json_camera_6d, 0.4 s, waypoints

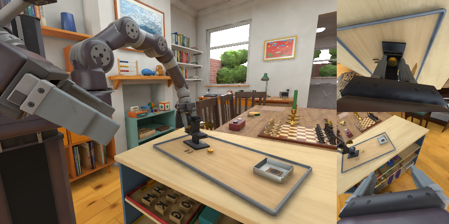R -91 11 228, 75 53 40, 36 19 -91, 94. L 115 73 855, 18 97 -17, 95 -13 29, 34. Base. Camera 326, -3 -98 -18
{"right": {"position": [-0.091, 0.011, 0.228], "rotation": [0.558, -0.828, 0.050, 0.361, 0.188, -0.913], "gripper": 0.094}, "left": {"position": [0.115, 0.073, 0.855], "rotation": [-0.255, 0.214, 0.943, 0.950, -0.127, 0.286], "gripper": 0.034}, "base": [0.000, 0.000, 0.000]}

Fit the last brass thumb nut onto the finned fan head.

{"right": {"position": [-0.091, 0.011, 0.228], "rotation": [0.558, -0.829, 0.049, 0.361, 0.189, -0.913], "gripper": 0.094}, "left": {"position": [0.111, -0.019, 0.844], "rotation": [-0.231, 0.176, 0.957, 0.951, -0.165, 0.260], "gripper": 0.042}, "base": [0.000, 0.000, 0.000]}
